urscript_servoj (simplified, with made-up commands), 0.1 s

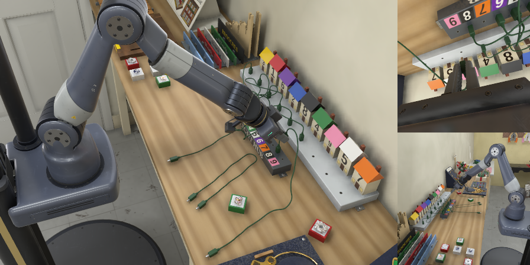R joints 20 37 90 40 17 -52, 627 -163 982, 66 -4 -75, 6 100 -1, 11. Torso joints 511. Base. Camera 117 -913 1848, 24 68 -70, 94 -33 0
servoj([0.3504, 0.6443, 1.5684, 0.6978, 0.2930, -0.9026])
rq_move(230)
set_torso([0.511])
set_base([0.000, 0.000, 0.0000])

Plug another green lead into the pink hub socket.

servoj([0.3547, 0.6715, 1.5976, 1.0410, 0.2402, -1.2384])
rq_move(255)
set_base([0.000, 0.000, 0.0003])
